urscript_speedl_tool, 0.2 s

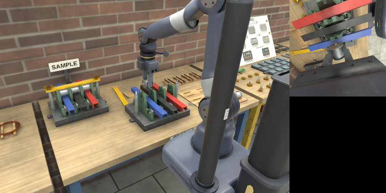R 12 450 919, -1 100 0, 51 0 -86, 33. Base. Camera 633, 0 50 87, 100 0 0

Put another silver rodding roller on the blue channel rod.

speedl(in_tool([-0.007, 0.004, 0.055, 0.00, 0.02, 0.03]), a=5)
rq_move(255)
set_base([0.000, 0.000, 0.00])
